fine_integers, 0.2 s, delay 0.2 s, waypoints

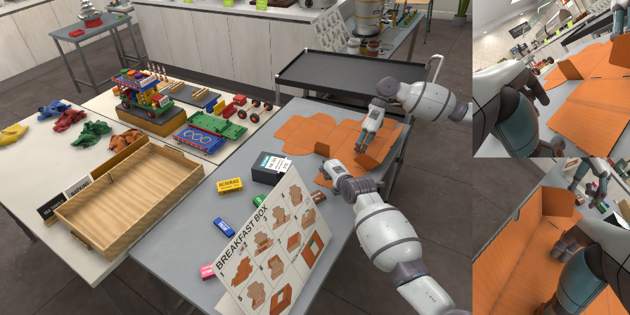R 832 -130 23, 12 2 -99, -7 100 1, 90, tips 19 2 153, 29 112 154, 6 113 154. L 828 185 43, 38 -22 -90, -79 43 -44, 39, tips 23 -17 145, 22 -99 147, 9 -54 93. Base. Camera 383 1022 959, 58 -50 -64, -72 -69 -11
83179,-12998,2255,-1083,30224,248,8981,1945,226,15306,2879,11199,15419,599,11294,15428,82775,18515,4307,-14606,24627,-5773,3935,2253,-1681,14501,2210,-9878,14651,854,-5433,9338,0,0,0

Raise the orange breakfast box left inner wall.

83202,-13118,-454,-963,30361,162,8981,2363,396,15389,3097,11367,15444,601,11319,15429,83100,18409,2003,-14644,24669,-5721,3960,2224,-1677,14519,2207,-9939,14648,855,-5457,9289,22,21,6
